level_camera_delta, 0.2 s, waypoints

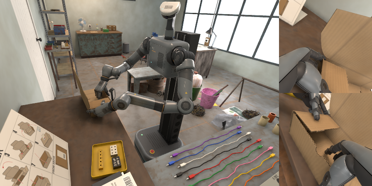R -254 588 924, 5 100 -3, -53 1 -85, 76, tips 17 -17 119, 29 107 123, 6 44 75, -13 40 67. L -255 549 754, -54 40 74, 67 -34 66, 72, tips 17 14 121, 29 -104 124, 6 -44 75, -13 -40 67. Base. Camera 614, 2 49 87, 100 -4 0

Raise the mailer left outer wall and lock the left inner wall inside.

R502472488493527492498t500500500i500499500m500500501r500500500 L501503500500500500484t497497501i499505501m500500500r500500500 B500500500
